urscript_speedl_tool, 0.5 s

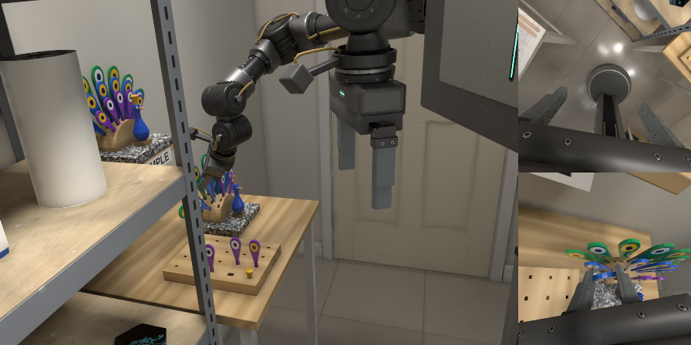R -185 465 1123, -46 75 47, 13 -47 87, 32. L 109 223 505, 0 100 0, -14 0 99, 110. Base. Camera 663, -3 38 92, 100 8 0

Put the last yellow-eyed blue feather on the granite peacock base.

speedl(in_tool([0.013, 0.030, 0.070, -0.21, -0.07, 0.18]), a=5) # right
rq_move(255) # right
speedl(in_tool([0.000, 0.000, 0.000, 0.00, 0.00, 0.00]), a=5) # left
rq_move(0) # left
set_base([0.000, 0.000, 0.000])
